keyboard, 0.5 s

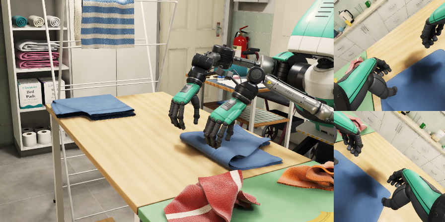R 89 408 1209, 14 99 -4, -77 8 -63, 47, tips 15 16 124, 21 78 125, 4 78 125, -13 79 121, -27 81 110. L 174 408 1062, 3 99 13, 88 -9 47, 48, tips 15 -16 124, 21 -78 125, 4 -78 125, -13 -79 122, -28 -81 109. Base. Camera 478, 1 29 96, 100 -3 0

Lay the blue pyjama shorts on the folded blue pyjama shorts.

R> d4 f17 s5 L> d2 f16 s5
